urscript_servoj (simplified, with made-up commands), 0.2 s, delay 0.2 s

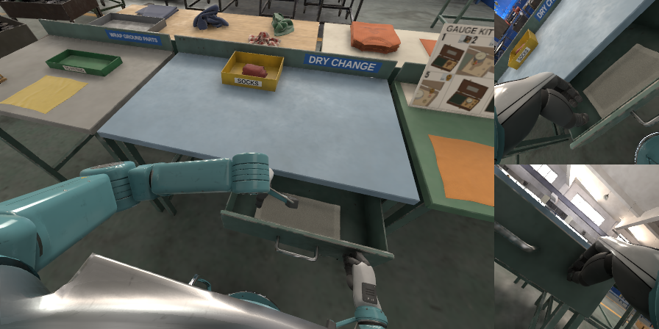R joints 20 48 -97 94 -76 -78 136, 338 -230 751, 69 9 -72, 72 0 69, 0, tips 15 38 125, 21 48 125, 5 44 122. L joints 49 23 -71 116 23 -99 75, 394 52 887, -17 0 -99, -99 0 17, 26, tips 15 -26 124, 21 -67 125, 4 -67 126. Torso joints 348. Base. Head 15 53. Camera 125 20 1396, 58 16 -80, 26 -97 0
right: servoj([0.3551, 0.8292, -1.6900, 1.6465, -1.3226, -1.3535, 2.3787])
right: rq_move(255)
right: set_thumb([0.015, 0.038, 0.125])
right: set_index([0.021, 0.048, 0.125])
right: set_middle([0.005, 0.044, 0.122])
left: servoj([0.8561, 0.4029, -1.2461, 2.0304, 0.4030, -1.7261, 1.3126])
left: rq_move(185)
left: set_thumb([0.015, -0.026, 0.124])
left: set_index([0.021, -0.067, 0.125])
left: set_middle([0.004, -0.067, 0.126])
set_torso([0.348])
set_base([0.000, 0.000, 0.0000])
set_head([0.2651, 0.9224])

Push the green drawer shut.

right: servoj([0.4660, 0.7490, -1.6625, 1.4770, -1.3103, -1.2803, 2.4613])
right: rq_move(254)
right: set_thumb([0.015, 0.042, 0.123])
right: set_index([0.021, 0.049, 0.125])
right: set_middle([0.004, 0.050, 0.125])
left: servoj([0.8585, 0.4008, -1.2441, 2.0264, 0.4059, -1.7257, 1.3105])
left: rq_move(184)
left: set_index([0.021, -0.068, 0.125])
set_base([0.000, 0.000, -0.0003])
set_head([0.2625, 0.9230])
